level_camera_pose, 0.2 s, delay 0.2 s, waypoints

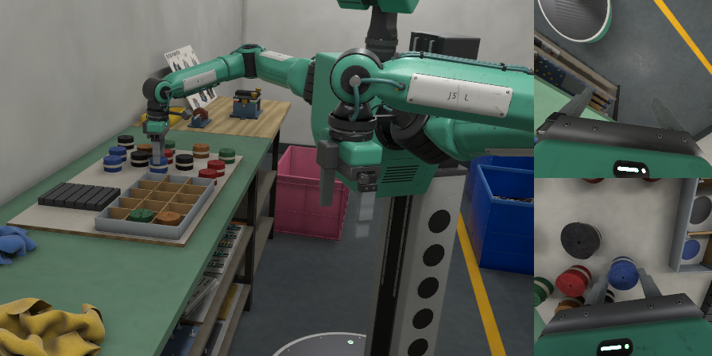R -310 532 1634, 0 100 0, -3 0 -100, 56. L 132 325 769, 0 100 0, 32 0 -95, 110. Base. Camera 594, 2 34 94, 100 -5 0
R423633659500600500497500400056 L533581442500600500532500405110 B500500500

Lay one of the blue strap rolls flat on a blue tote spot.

R424620649500600500496500400046
